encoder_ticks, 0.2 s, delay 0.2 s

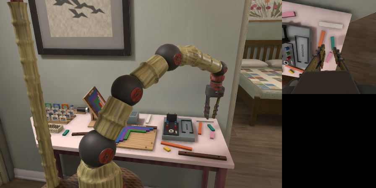R joints 25 36 18 56 2 73 -53, 695 -305 94, -3 5 -100, 46 -89 -6, 30. Torso joints 26. Base. Camera -419 -391 596, 85 41 -33, 43 -90 -1
2338,2457,2255,2680,2072,2879,1440,30,26,0,0,2048

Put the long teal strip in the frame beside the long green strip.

2336,2475,2275,2681,2049,2808,1419,30,26,0,0,2048
